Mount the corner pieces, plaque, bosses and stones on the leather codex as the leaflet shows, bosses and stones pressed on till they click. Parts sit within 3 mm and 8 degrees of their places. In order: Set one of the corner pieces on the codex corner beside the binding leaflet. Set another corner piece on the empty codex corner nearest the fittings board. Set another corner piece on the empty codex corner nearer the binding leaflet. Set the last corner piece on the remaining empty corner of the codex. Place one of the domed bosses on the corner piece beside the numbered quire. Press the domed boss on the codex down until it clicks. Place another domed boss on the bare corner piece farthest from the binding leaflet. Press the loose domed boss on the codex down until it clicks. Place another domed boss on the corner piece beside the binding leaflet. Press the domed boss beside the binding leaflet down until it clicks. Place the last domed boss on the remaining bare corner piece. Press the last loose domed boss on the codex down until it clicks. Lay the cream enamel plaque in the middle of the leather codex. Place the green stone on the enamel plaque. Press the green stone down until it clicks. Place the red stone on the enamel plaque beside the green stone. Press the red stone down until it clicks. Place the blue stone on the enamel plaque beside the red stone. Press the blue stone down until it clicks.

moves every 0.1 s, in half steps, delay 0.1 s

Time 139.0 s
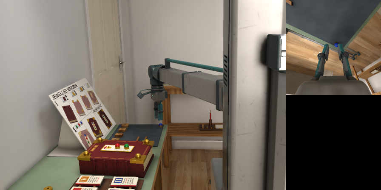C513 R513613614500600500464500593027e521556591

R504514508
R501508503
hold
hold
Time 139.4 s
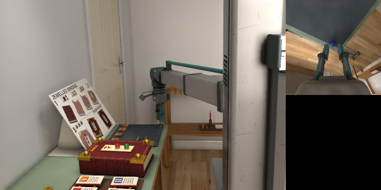C513 R514616617500600500464500593027e522559593

hold
R500510500
R500522500
R500532500
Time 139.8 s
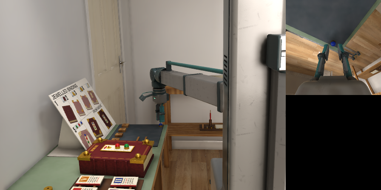C513 R514617617500600500464500593027e522559593

R500536500
R500530500
R500520500
R500510500
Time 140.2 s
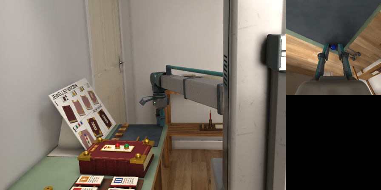C513 R514623617500600500464500593027e522564593

hold
hold
hold
R500500500500500500487
hold
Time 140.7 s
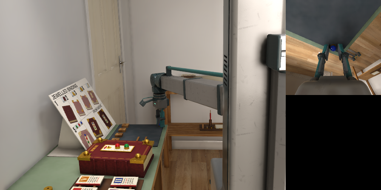C513 R514623617500600500464500593027e522565593

hold
hold
hold
hold
R500500500500500500494
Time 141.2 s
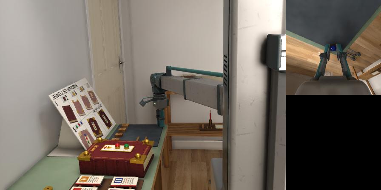C513 R514623617500600500464500593018e522565593

hold
hold
R498480499
R496462495500500500490
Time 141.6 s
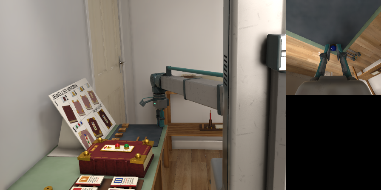C513 R514623617500600500464500593018e522565593

R482442469
R465440436
R449450406
R440462391
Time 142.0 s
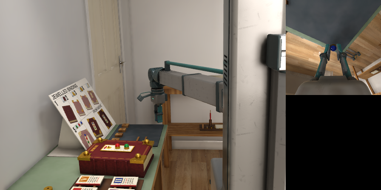C513 R511615611500600500464500593018e520558589

R436472383
R434476382
R433478381
R434478382
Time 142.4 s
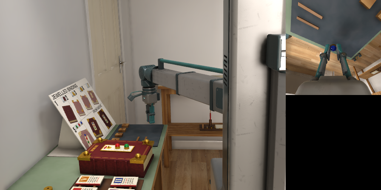C513 R500610592500600500464500593018e512553571

R434478382
R434478382
R434478382
R435478380
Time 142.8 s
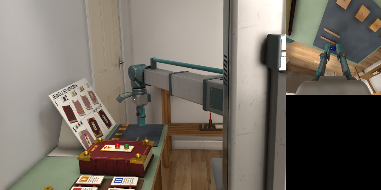C513 R489606572500600500464500593018e503550552

R435478380
R434480382
R433482381
R433488381
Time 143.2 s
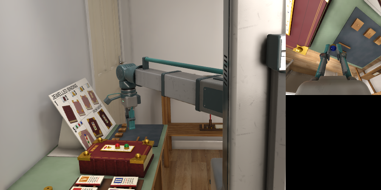C513 R478602552500600500464500593018e494547534

R434492379
R434496382
R439498390
R444500400
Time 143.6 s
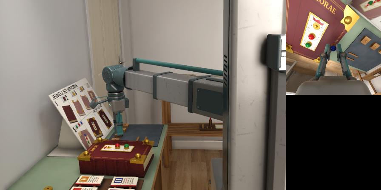C513 R467601532500600500464500593018e485545515

R457504421
R468508443
R483510467
R493508486
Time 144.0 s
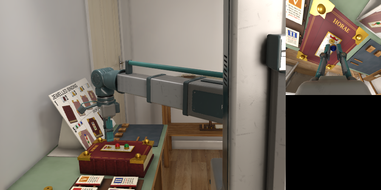C513 R460602519500600500464500593018e478546502

R498506496
hold
hold
hold
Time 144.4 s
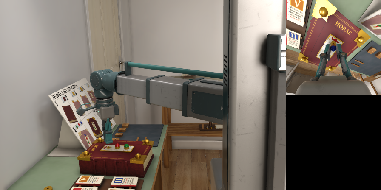C513 R459603518500600500464500593018e478547501

hold
R500504500
R500508500
R500512500
R500514500
R500514500
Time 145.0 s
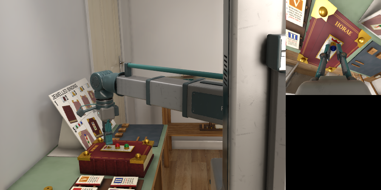C513 R459604518500600500464500593018e478548501

R500516500
R500516500
R500514500
R500510500
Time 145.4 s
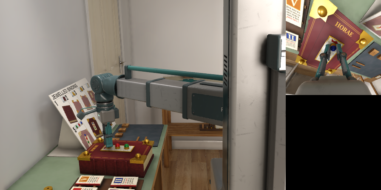C513 R459606518500600500464500593018e478550501

hold
R500502500
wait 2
R500500500500500500510
R500500500500500500509
hold
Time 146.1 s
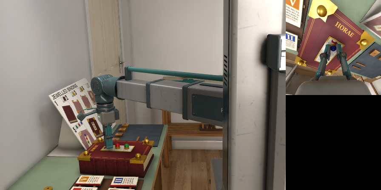C513 R459607518500600500464500593018e478551501

hold
hold
hold
R500492500
R500478500
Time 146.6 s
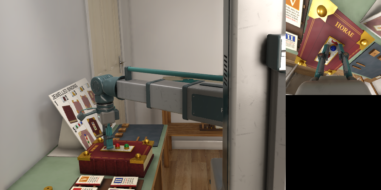C513 R459607518500600500464500593027e478551501

R500472500500500500473
R500476500
R500484500
hold
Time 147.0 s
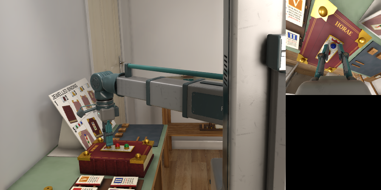C513 R459604518500600500464500593027e478548501

R500500500
R500510500
R498516499
R500518500
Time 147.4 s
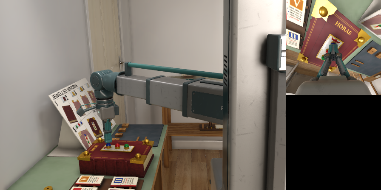C513 R459603518500600500464500593000e478548501

R500518500
R499522502
R497524501
hold
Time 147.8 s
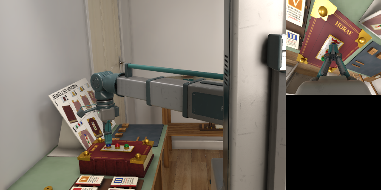C513 R459604518500600500464500593000e478549501

hold
R497506501
R500486500
R502450501
R512414501500500500540
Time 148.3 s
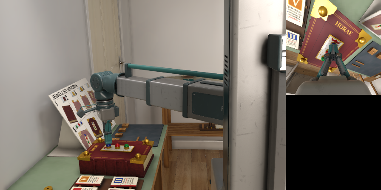C513 R459604518500600500464500593000e478548501

R534392503500500500540
R556396506500500500540
R574406508500500500540
R583418509500500500540
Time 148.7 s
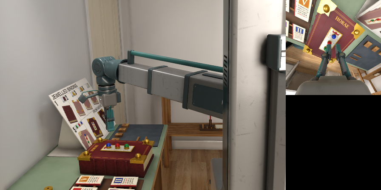C513 R463589518500600500464500593018e481535501

R575432509500500500540
R562446508500500500540
R543464504500500500536
R527478503
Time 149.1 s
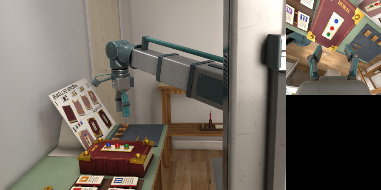C513 R476576520500600500464500593074e493525502

hold
hold
hold
R500500500
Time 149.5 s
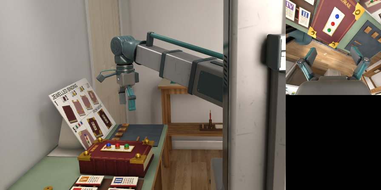C513 R479573520500600500464500593096e496522502

hold
hold
hold
hold
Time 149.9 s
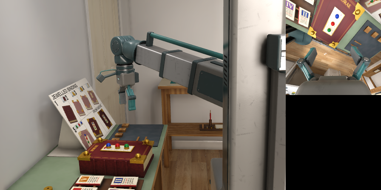C513 R480573520500600500464500593096e496522502

hold
hold
hold
hold
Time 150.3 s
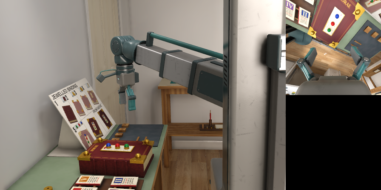C513 R480573520500600500464500593096e496522502

done
